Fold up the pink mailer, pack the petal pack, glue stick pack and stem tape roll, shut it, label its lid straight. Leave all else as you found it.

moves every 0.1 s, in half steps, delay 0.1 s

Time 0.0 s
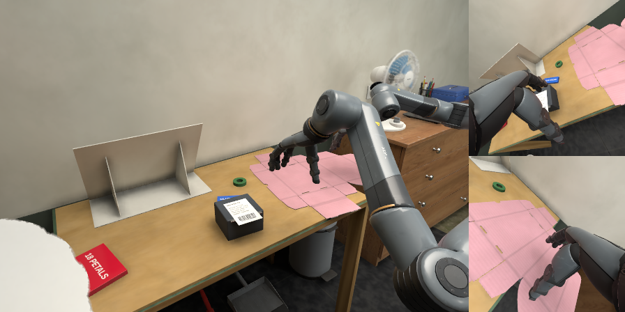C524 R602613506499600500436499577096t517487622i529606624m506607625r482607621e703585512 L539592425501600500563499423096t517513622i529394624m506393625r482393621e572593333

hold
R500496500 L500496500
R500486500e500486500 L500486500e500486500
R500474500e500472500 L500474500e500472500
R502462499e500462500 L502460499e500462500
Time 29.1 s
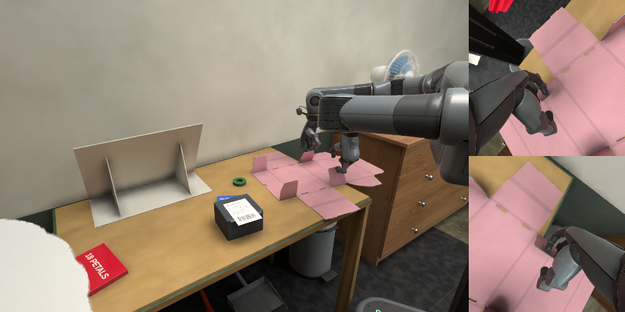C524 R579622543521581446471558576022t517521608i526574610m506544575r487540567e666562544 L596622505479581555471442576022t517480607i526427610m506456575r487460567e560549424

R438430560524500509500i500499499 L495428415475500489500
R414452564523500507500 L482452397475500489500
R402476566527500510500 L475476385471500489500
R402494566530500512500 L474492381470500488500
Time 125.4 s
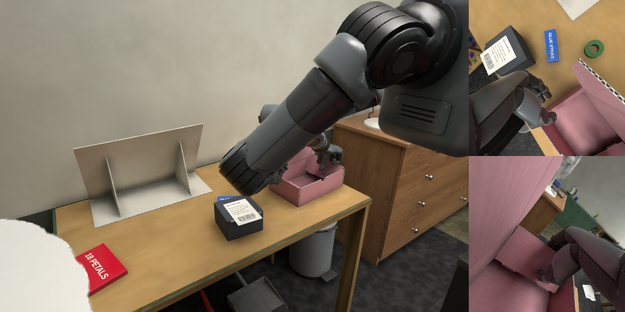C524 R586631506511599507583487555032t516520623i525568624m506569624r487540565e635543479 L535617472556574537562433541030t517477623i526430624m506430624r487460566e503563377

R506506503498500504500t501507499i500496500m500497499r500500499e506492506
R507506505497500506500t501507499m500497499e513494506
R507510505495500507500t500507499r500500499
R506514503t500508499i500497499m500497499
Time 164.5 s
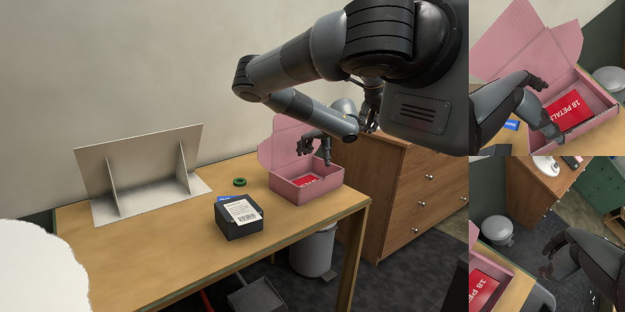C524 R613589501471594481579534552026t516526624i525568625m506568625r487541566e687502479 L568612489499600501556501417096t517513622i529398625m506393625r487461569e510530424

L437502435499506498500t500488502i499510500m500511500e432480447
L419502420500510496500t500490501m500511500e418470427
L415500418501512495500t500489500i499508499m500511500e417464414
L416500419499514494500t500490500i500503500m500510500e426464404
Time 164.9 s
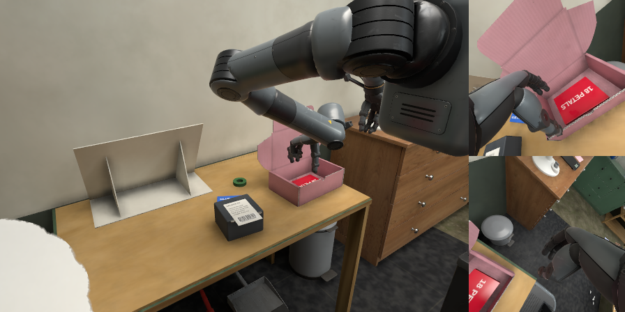C524 R613589501471594481579534552026t516526624i525568625m506568625r487541566e687502479 L552612473502600502551501414074t517499624i527410625m506408625r487459567e493524409

L416500424499516494500t500496500i500503500m500505500e436460398
L410500432500518493500i500500499m500500499e444454389
L404500438500520493500t500496500i500503500m500501500e457450386
L399502446500524493500t500499500i500501500e468446386
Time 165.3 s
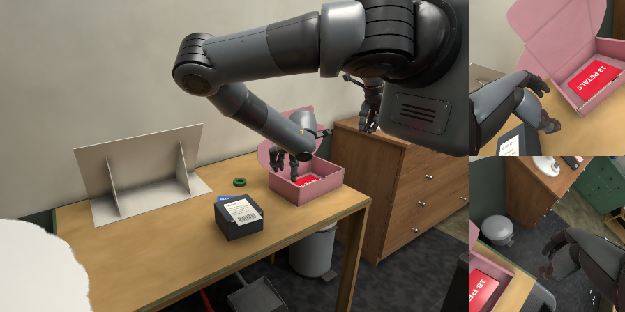C524 R613589501471594481579534552026t516526624i525568625m506568625r487541566e687502479 L533612459507600501539499408065t517494624i527413624m506412624r487459567e481515386

L395500459501526490500t500498500i500503500m500502500e482452397
L392502489503528489500t500492500i500505500m500505500r500500498e492462426
L394504520505528488500t500498500i500501500m500502500r500501500
L403512552506528490500t500502500i500498500m500499500r500500501
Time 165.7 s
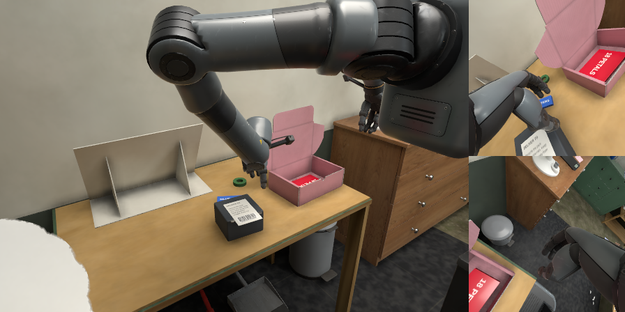C524 R613589501471594482579534552026t516526624i525568625m506568625r487541566e687502479 L510612456515599502519499402055t517488624i527417625m506416625r487460566e478507370

L417528569506526490500
L437552571505518493500
L455568561502510496500
L476548535502504499500
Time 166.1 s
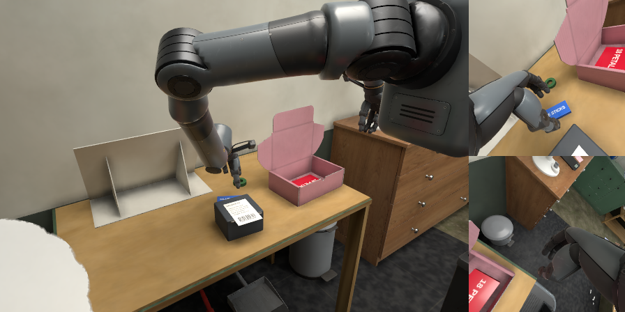C524 R613589501471594481579534552026t516526624i525568625m506568625r487541566e687502479 L496623471520598502505501400062t517492624i527414625m506414624r487460567e480519378

hold
L503500501
hold
hold
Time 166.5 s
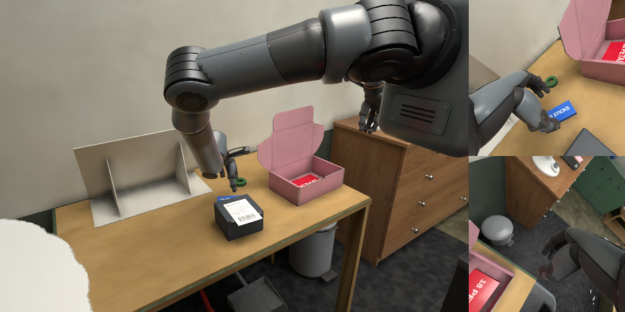C524 R613589501471594482579534552026t516526624i525568625m506568625r487541566e687502479 L495625472520598503504502400062t517492624i527414625m506414624r487460567e480522379

hold
hold
L499500503
hold
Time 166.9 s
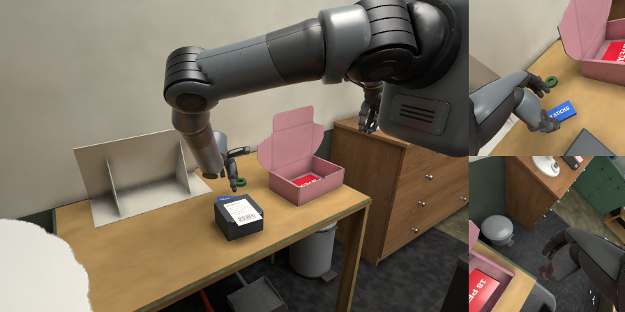C524 R613589501471594481579534552026t516526624i525568625m506568625r487541566e687502479 L495625473520598503505502400062t517492624i527414625m506414624r487460567e480522379

L500500500
hold
hold
L500538504499500522500
L500572507498498540500
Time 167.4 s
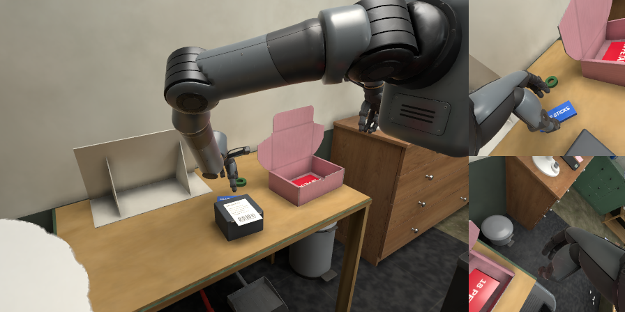C524 R613589501471594481579534552026t516526624i525568625m506568625r487541566e687502479 L494625473518598503505502400062t517492624i527414625m506414624r487460567e480522379

L500576504498500532500
L497558502498500513500
L496540500
L499526498
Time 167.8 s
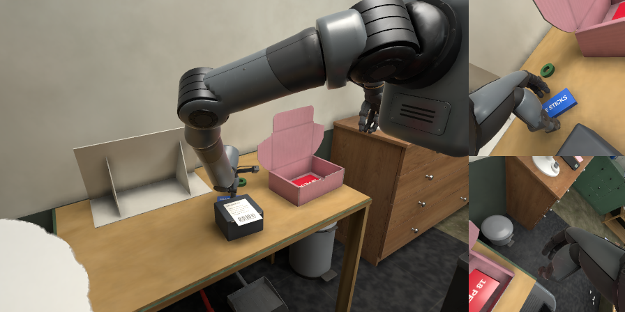C524 R613589501471594481579534552026t516526624i525568625m506568625r487541566e687502479 L493641474501600501505501400062t517492624i527414625m506414624r487460567e484533384

L499512498
L502504499
hold
hold
